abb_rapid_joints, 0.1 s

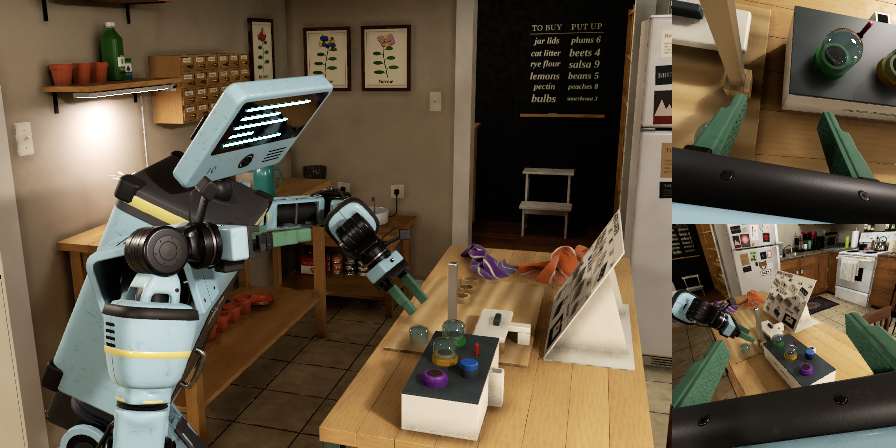R joints 39 54 63 144 -64 78 3, 294 -316 416, 72 69 -7, 69 -71 15, 110. L joints 109 48 -85 130 -134 72 66, 519 131 136, 65 -24 -72, -35 -94 0, 68. Torso joints 408. Base. Camera 475 -1387 703, -8 97 -24, 100 8 -2
T_ROB_R: MoveAbsJ [39.4,53.6,62.8,143.6,-64.4,77.6,3.0], vmax, fine, tool0;
T_ROB_R: g_MoveTo 110.0;
T_ROB_L: MoveAbsJ [109.2,48.2,-84.9,129.5,-133.7,72.3,66.0], vmax, fine, tool0;
T_ROB_L: g_MoveTo 67.7;
Set_torso [408.3];
Set_base [0.0,0.0,0.0];

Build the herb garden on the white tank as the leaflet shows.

T_ROB_R: MoveAbsJ [39.3,53.5,62.7,143.7,-64.5,77.6,3.0], vmax, fine, tool0;
T_ROB_L: MoveAbsJ [106.4,55.0,-87.5,133.1,-138.8,71.3,68.9], vmax, fine, tool0;
Set_base [0.1,0.1,0.0];
